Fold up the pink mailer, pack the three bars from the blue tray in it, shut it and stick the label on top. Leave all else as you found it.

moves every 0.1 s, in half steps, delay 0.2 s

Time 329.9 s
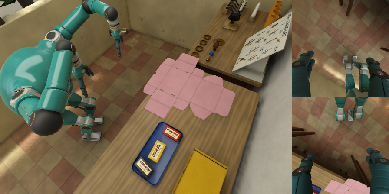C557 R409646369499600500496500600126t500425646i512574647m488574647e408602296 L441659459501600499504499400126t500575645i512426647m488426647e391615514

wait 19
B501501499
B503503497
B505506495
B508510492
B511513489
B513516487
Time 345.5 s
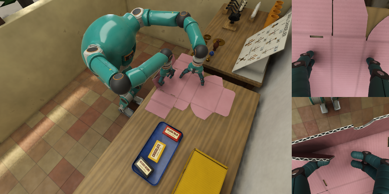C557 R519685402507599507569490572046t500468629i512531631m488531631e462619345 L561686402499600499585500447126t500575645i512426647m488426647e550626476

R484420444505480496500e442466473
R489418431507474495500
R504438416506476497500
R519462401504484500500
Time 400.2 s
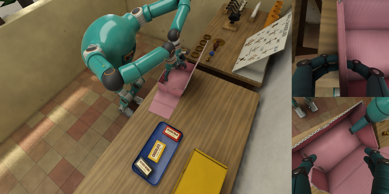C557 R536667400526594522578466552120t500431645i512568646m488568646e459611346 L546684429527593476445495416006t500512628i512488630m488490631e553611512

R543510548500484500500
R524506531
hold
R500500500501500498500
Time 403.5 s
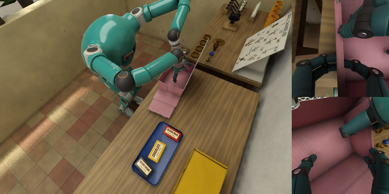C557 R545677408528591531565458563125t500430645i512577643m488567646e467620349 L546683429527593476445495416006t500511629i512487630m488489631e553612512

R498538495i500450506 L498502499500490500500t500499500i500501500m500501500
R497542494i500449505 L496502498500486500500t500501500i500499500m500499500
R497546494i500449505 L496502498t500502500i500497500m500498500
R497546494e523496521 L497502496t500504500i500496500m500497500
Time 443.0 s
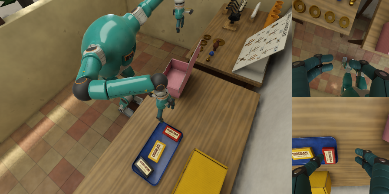C557 R514667327517598489555500583071t500453646i512541647m488541647e431611333 L548647491514599494459500409032t500526629i512477630m488477630e526614568

R521522439 Li500499500m500499500
R508510472i500503500
hold
R499496502
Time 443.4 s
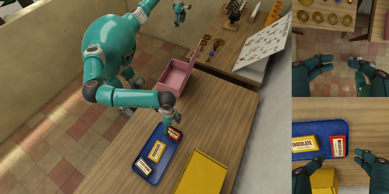C557 R519672311517598489557499582072t500454645i512544647m488544647e437615334 L549647499515598491448500415032t500525630i512477630m488477630e522617572

R500500500498500499500
hold
hold
R500504500m500501500
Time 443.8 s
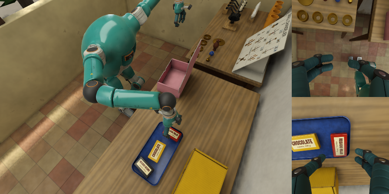C557 R519672311517598488557500582073t500454645i512545647m488544647e436615333 L549646499515598491448500415032t500525630i512476630m488476630e522617571

R498524492t500499500i500501500m500502500e498502499
R493548483
R494554486i500501500m500501500
R497550494i500501500
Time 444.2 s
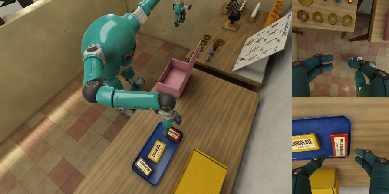C557 R519676310517598488557500582074t500454645i512545647m488545647e436616333 L549646499515598491448500415032t500525630i512476630m488476630e522616571

R500528500
hold
R500500500
hold
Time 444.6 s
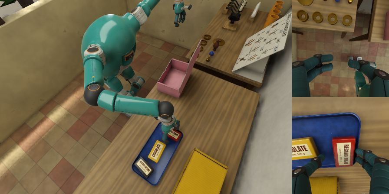C557 R518684309517598488557500582075t500453645i512546647m488546647e436619332 L549646499515598491448500415032t500525630i512476630m488476630e522616571

Rt500505500i500496500m500496500
Ri500495500m500495500
Rt500505500i500499500m500495500
Rt500505500m500495500
Rt500505500m500495500
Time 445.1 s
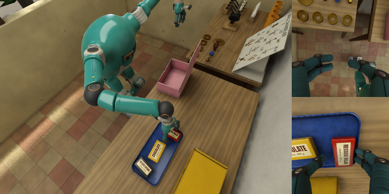C557 R518684309517598488557500582068t500458645i512545647m488542647e436619332 L549646499515598491448500415032t500525630i512476630m488476630e522616571

Rt500505500m500495500
Rt500505500m500495500
Rt500505500m500495500
Rt500504500m500495500
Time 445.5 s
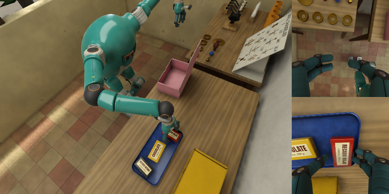C557 R518684309517598488557500582060t500464645i512545647m488537647e436619332 L549646499515598491448500415032t500525630i512476630m488476630e522616571

Rt500504500m500495500
Rt500504500m500495500
Rt500501500m500499500
Rt500505499i500495500m500495499
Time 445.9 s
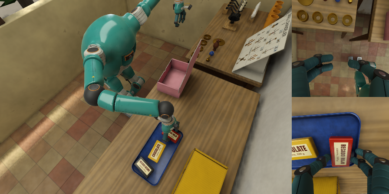C557 R518684309517598488557500582054t500468645i512545647m488533647e436619332 L549646499515598491448500415032t500525630i512476630m488476630e522616571

Rt500510498i500491500m500491498
R500502500t500513497i500488499m500489497
hold
Rt500512497i500490499m500486497
R498504499m500484497
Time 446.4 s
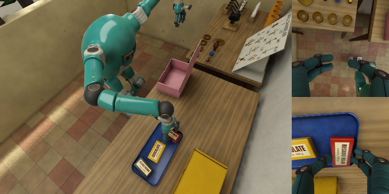C557 R518684309517598488557500582049t500471645i512541646m488534647e436619332 L549646499515598491448500415032t500525630i512476630m488476630e522616572

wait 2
R499506497
R499508497
hold
R498510499
R498512499
hold
R497512496
hold
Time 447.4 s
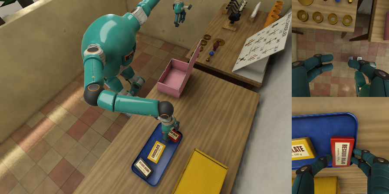C557 R518684309518598489557499582048t500471645i512540646m488533647e436619332 L549646499515598491448500415032t500525630i512476630m488476630e522616571

R497506496
R498470499
R498428499 L501500498
R498400508t500512497i500492499m500488498e496456512
R492398523t500513497i500495500m500486497
R483418557500498500500m500484496
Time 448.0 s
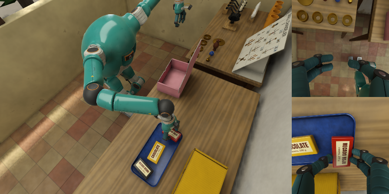C557 R518674309517598488557500582042t500473644i512534646m488531647e435614333 L549647498515598491448500415032t500525630i512476630m488476630e522616571

R472446591500496500500
R464468614500496500500m500482496
R461486624500496500500
R464494631e476482503
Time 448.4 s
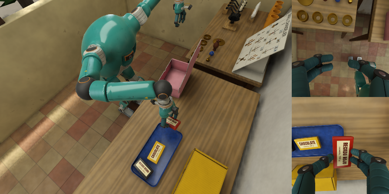C557 R513659324518598488555500583040t500475645i512534646m488532647e428608334 L549646499515598491448500415032t500525630i512476630m488476630e522617571

R475496632502496501500e500478509
R498498631502496501500e533476515
R523502630502496501500
R548504623502496501500
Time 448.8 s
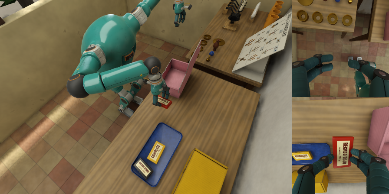C557 R507657352518598488553500585040t500475645i512533646m488532647e428603336 L549647499515598491448500415032t500525630i512476630m488476630e522617571

R566504614502496501500e604480544
R578506609502496501500e610482557
R583506608502496501500e608490565
R586506607503496499500e605498572
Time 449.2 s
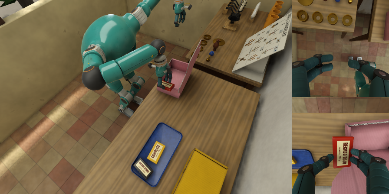C557 R518658378518598489551500586040t500475645i512533646m488532647e449599345 L549646499515598491448500415032t500525630i512476630m488476630e522616571

R577504598501496498500e590500573
R547504561e553500549
hold
hold
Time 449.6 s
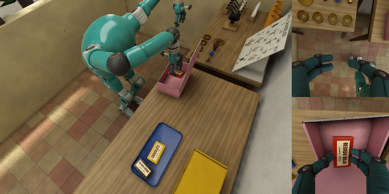C557 R535659400518598490548500588040t500475645i512534646m488532648e468599360 L549646499515598491448500415032t500525630i512476630m488476630e522616571

R499498497
hold
hold
hold
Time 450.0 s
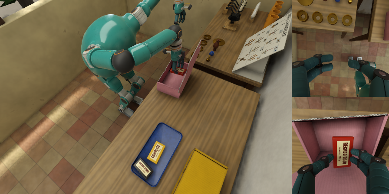C557 R536659401518598490549500587040t500475645i512534646m488532648e468599360 L549646498515598491448500415032t500525630i512476630m488476630e522616571

hold
hold
R499544497
R500588496
R500604496
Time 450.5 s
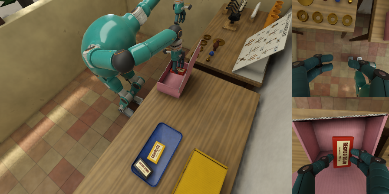C557 R536660401519598490548500587040t500475645i512534646m488532648e468601359 L549646499515598491448500415032t500525630i512476630m488476630e522616571

R501596498500498500500e516540495
R500574500m500481495e513530498
R499548502e506520497
R497532501t500511498i500493500m500493499
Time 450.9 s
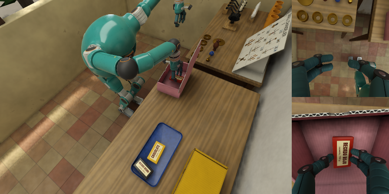C557 R536682400518598490548500588039t500476644i512534646m488529647e471609357 L549647499515598491448500415032t500525630i512476630m488476630e522616571

Rt500512497i500492500
R499530502m500501501
hold
Rt500510497i500494501
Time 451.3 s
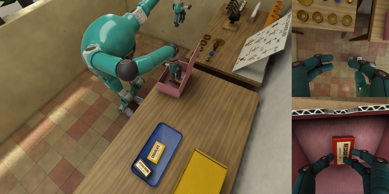C557 R536683400520598491548498588032t500475645i512534644m488514644e471610356 L549646499515598491448500415032t500525630i512476630m488476630e522616571

Rt500503499i500498501m500501500
Rt500499500i500501500
Rt500499500i500503501m500503501
Rt500499500i500505502m500505501
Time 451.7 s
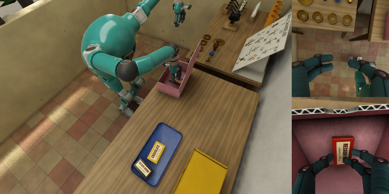C557 R536683400520598492548497588033t500473645i512533643m488514643e471610356 L549646499515598491448500415032t500525630i512476630m488476630e522616571

Rt500498499i500507503m500507501
Rt500488499i500518504m500523503
Rt500480499i500528505m500531504
Rt500485500i500526503m500536503
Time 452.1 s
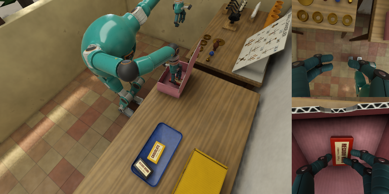C557 R536683400520598492548497588038t500469645i512532641m488516643e471610356 L549646499515598491448500415032t500525630i512476630m488476630e522616571

Rt500494500i500507501m500544503
Ri500495501m500546502
Ri500490500m500544500
Ri500490500m500521499
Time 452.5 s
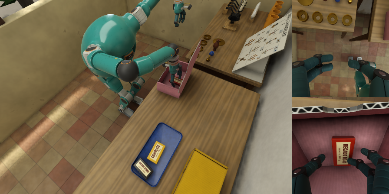C557 R536684399520597491548498588074t500453645i512557646m488532642e471610356 L549646499515598491448500415032t500525630i512476630m488476630e522616571

Ri500492500m500489502
R499500497i500492501m500480504
R499498497i500491501m500483503
R499490497i500491501m500491501
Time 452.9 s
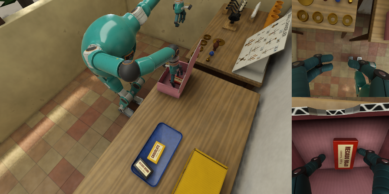C557 R536686400519598491548499588083t500454645i512550646m488558645e472611357 L549646499515598491448500415032t500525630i512476630m488476630e522616571

R499452497
R501408498i500497500m500498500
R496388495500504500500i500502500e478448507
R485394485500508500500e471446503
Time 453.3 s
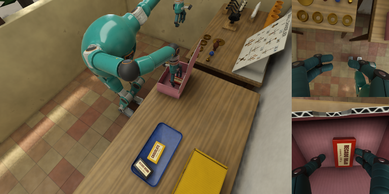C557 R536679400519598490548500588073t500453645i512542647m488546647e470607357 L549646498515598491448500415032t500525630i512476630m488476630e522616571

R463426451499524502500i500503500e450460478
R438460417500540500500e430478453
R423484398500548500500e415490443
R419492393500550500500e411496446
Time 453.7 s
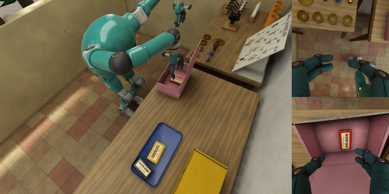C557 R530660392517598488559500581074t500454645i512544647m488546647e459598352 L549647499515598491448500415032t500525630i512476630m488476630e522616571

R421496397499550502500e412500453
R423494393499552502500
R430496390500550500500
R440498384500550500500
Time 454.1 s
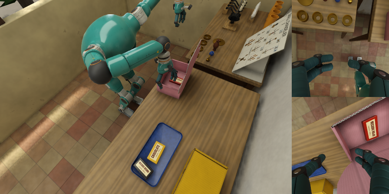C557 R513658369511598482585500553074t500454645i512545647m488546647e439598341 L549646499515598491448500415032t500525630i512476630m488476630e522616571

R454502378499552502500e442514481
R470504373499550502500e461512488
R486504370500548500500e484514492
R494506367500548500500e501514494
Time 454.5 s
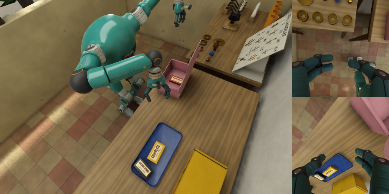C557 R500657343504598480599500517074t500454645i512545647m488546647e426602336 L549646499515598491448500415032t500525630i512476630m488476630e522617571

R496508367500548500500
R500508368498548499500
R502510372497546501500
R501516378497542501500
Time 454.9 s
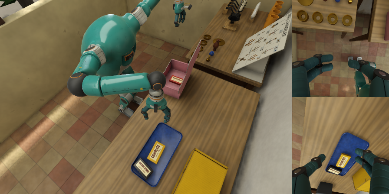C557 R498659314496598481598500480074t500454645i512545647m488546647e428605335 L549646499515598491448500415032t500525630i512476630m488476630e522616571

R503548402498534499500e553528503
R504578429498524499500
R502560462498512499500
hold
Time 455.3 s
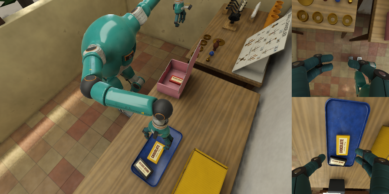C557 R498666290490598482588500452074t500454645i512545647m488546647e439612335 L549646499515598491448500415032t500525630i512476630m488476630e522616571

R502500501
hold
hold
hold
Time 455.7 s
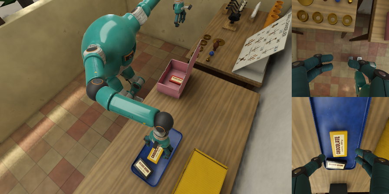C557 R498671287490598482586500449074t500454645i512545647m488546647e440614335 L549646499515598491448500415032t500525630i512476630m488476630e522616571

R498532504t500503501i500499500m500499500
R495564504499502502500t500506501i500496500m500496500
R496572503t500501501i500499500m500499500
R499558502t500499500
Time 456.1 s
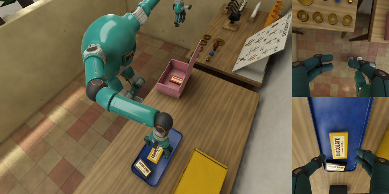C557 R498678288489598482586500449070t500456646i512544647m488544647e439616334 L549647499515598491448500415032t500525630i512476630m488476630e522616571

R499532502
R500510500i500501500
hold
R500506500502500501500i500502500
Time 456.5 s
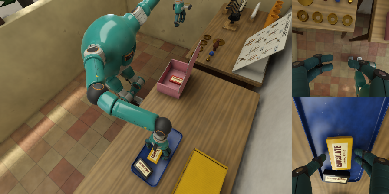C557 R498685288489598481586499449071t500455646i512543646m488544647e439619333 L549646499515598491448500415032t500525630i512476630m488476630e522616571

Rt500504500i500496500m500496500
Rt500505500i500495501m500495500
Rt500505500i500495501
Rt500505500m500495500
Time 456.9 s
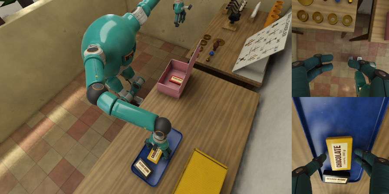C557 R498686288490598482586499448066t500458646i512542646m488541647e439619333 L549647499515598491448500415032t500525630i512476630m488476630e522616571

Rt500505500i500495500m500495500
Rt500505500m500495500
Rt500505500i500499500m500495500
Rt500505500m500495500
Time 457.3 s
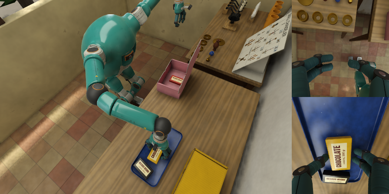C557 R498686288490598481586499448057t500464646i512541646m488536647e439619333 L549647499515598491448500415032t500525630i512476630m488476630e522616571

Rt500502499i500498500m500498499
Rt500507499i500493500m500494499
Rt500512497i500489499m500490498
Rt500513497i500487499m500489498
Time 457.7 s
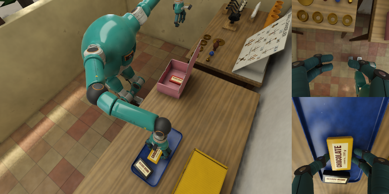C557 R498686288490598481586499448055t500466646i512541646m488535647e439619333 L549647499515598491448500415032t500525630i512476630m488476630e522616571

R497504501t500513497m500486498
Rt500513497m500485497
R497498501
R497464501e503480506
R499424502e502466510
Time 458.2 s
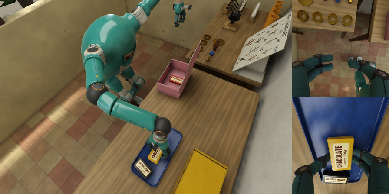C557 R498686288490598482586499449050t500468645i512536646m488535647e439619333 L549647499515598491448500415032t500525630i512476630m488476630e522616571

R502402505500498500500e502464510
R500404516500494500500e494460511
R500420547499484502500
R501438582499470502500
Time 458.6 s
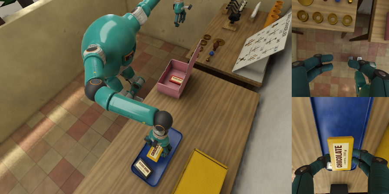C557 R498667289490598482587500450050t500468645i512536646m488535647e438611335 L549646499515598491448500415032t500525630i512476630m488476630e522616571

R502464607500462500500
R502484624500456500500
R502494628502454501500e466486500
R504496629502454501500e479482505
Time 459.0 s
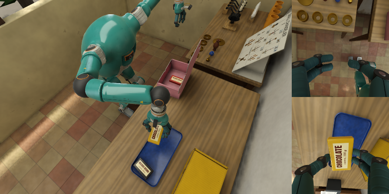C557 R498659311495598479597500476050t500468645i512536646m488535647e428605335 L549647499515598491448500415032t500525630i512476630m488476630e522616571

R505498627502454501500e494484506
R509498627502454501500e508486506
R522498625502454501500e528486511
R533500624502450501500e546486516
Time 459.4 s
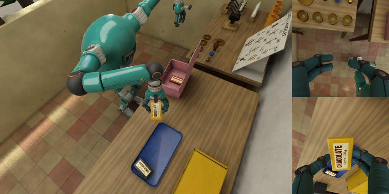C557 R499658339502598478599500510050t500468645i512536646m488535647e426602336 L549646499515598491448500415032t500525630i512476630m488476630e522616571

R547502616502450501500e563484522
R561502612502450501500e575484529
R570506607502452501500e585488536
R575508601502452501500e587494542
